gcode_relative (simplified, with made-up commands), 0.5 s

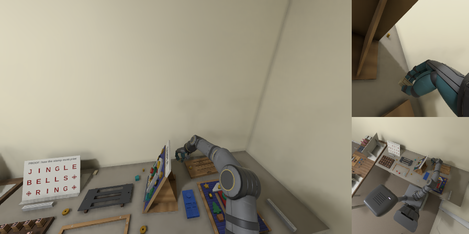R 622 14 75, 1 1 -100, 77 64 1, 13, tips 13 26 104, 19 52 105, 5 53 105. Base. Camera 31 143 643, 91 -15 -39, -17 -99 0

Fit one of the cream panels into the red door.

G91 G1 X-94.2 Y-56.1 Z3.4 A2.3 B-0.2 C15.0 S0.0
M100 (thumb) -0.1 -1.1 1.0
M100 (index) 1.0 1.2 0.1
M100 (middle) 0.3 1.0 0.2
